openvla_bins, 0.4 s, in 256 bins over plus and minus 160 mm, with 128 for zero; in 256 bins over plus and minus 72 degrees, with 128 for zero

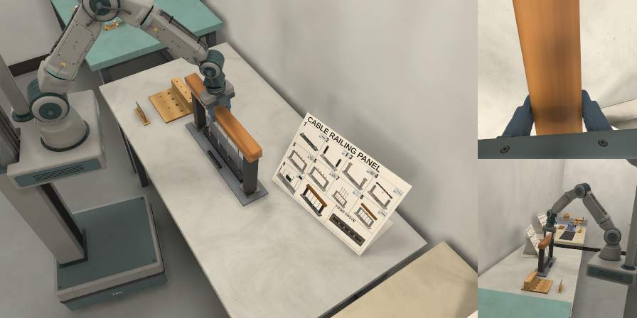R -65 -158 1396, 8 61 79, 85 -45 27, 52. Base. Camera 1220, 0 -63 -77

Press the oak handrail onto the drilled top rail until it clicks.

131 132 127 128 128 128 91 128 128 128
